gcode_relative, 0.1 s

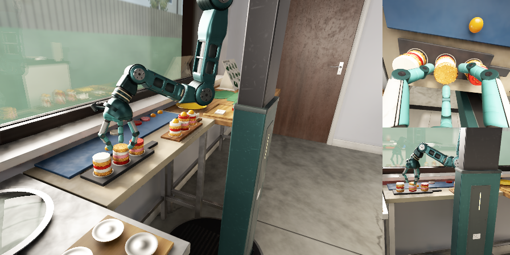R 263 304 81, 0 0 -100, -31 -95 0, 57, tips 0 -37 152, 32 18 152, -31 18 152. Base. Camera -292 851 426, 43 -83 -35, -88 -47 4

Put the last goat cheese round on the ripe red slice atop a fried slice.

G91 G1 X12.0 Y-9.8 Z4.0 A0.0 B0.0 C-0.5 S67.7
